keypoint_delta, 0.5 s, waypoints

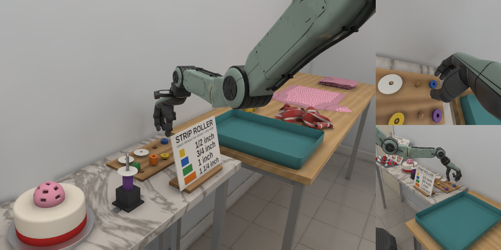R -65 476 1159, 0 100 0, -44 1 90, 42, tips 19 26 148, 31 87 150, 8 87 149, -13 48 80. Base. Camera 552, 2 36 93, 100 -5 0

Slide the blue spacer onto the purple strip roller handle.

R504506518496500504500499496t500500500i500500500m500500500r500500500 B500500500
